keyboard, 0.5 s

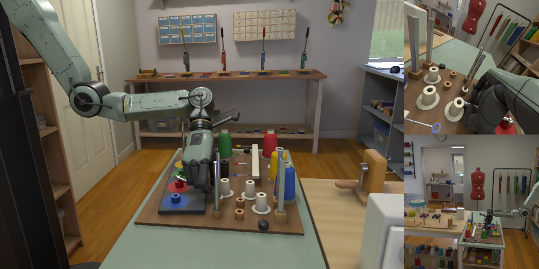R 9 389 699, 18 98 -13, -34 -7 -94, 9, tips 22 36 128, 24 76 131, 8 53 90, -13 48 80. Camera 1282, -1 31 95, 100 4 0

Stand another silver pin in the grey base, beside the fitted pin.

> f20
